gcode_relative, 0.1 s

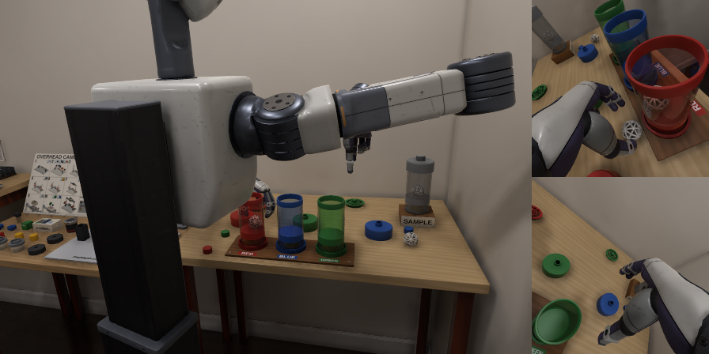R 505 -221 1094, 4 1 -100, 96 26 4, 96, tips 15 -12 123, 24 106 124, 7 107 125, -10 41 66, -22 40 60. L 458 84 902, -25 -6 -97, -25 97 0, 59, tips 15 -10 124, 24 -83 126, 6 -83 125, -10 -40 66, -22 -39 59. Base. Camera -520 -517 1391, 83 47 -30, 48 -87 -5

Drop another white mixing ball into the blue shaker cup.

T2 G91 G1 X0.5 Y0.1 Z-7.5 A0.0 B0.0 C0.0 S58.7
